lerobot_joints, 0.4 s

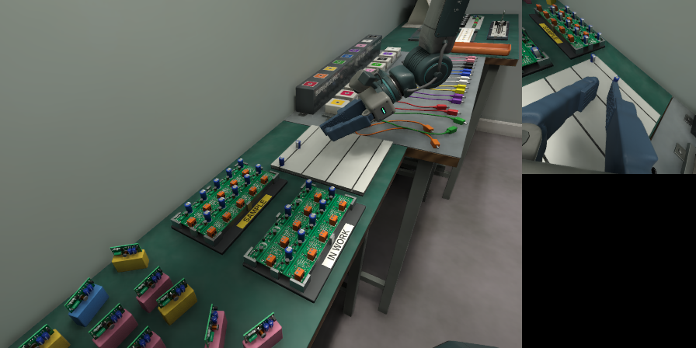R joints 26 66 106 107 55 8, 617 -65 65, 62 57 -53, 68 -73 1, 18. Torso joints 316. Base. Camera 285 518 424, 57 -57 -59, -75 -65 -9
{"j1.pos": 25.7, "j2.pos": 66.1, "j3.pos": 106.2, "j4.pos": 107.1, "j5.pos": 55.4, "j6.pos": 7.7, "grip.pos": 20, "t1.pos": 315.8, "forward.pos": 0.0, "left.pos": 0.0, "turn_left.pos": 0.0}

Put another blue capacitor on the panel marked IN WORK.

{"j1.pos": 31.8, "j2.pos": 69.7, "j3.pos": 93.0, "j4.pos": 92.5, "j5.pos": 55.2, "j6.pos": 19.4, "grip.pos": 20, "t1.pos": 315.8, "forward.pos": 0.0, "left.pos": 0.2, "turn_left.pos": 0.0}
